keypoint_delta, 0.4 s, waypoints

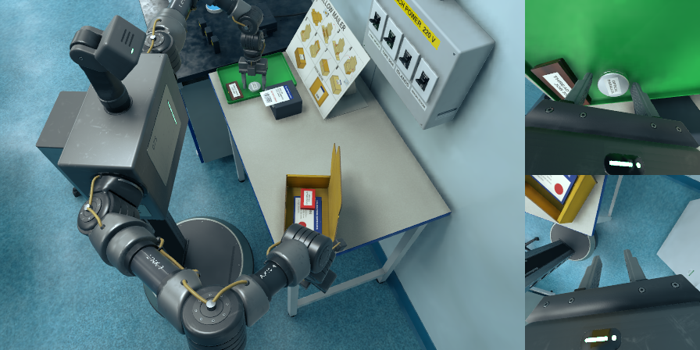R 70 1031 305, 2 99 13, 78 7 -62, 40. L -100 1222 1166, -3 98 -21, 99 -1 -16, 69. Base. Camera 2121, -5 86 51, 100 5 0

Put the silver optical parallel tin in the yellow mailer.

R500500500 L500500500493501501509501499
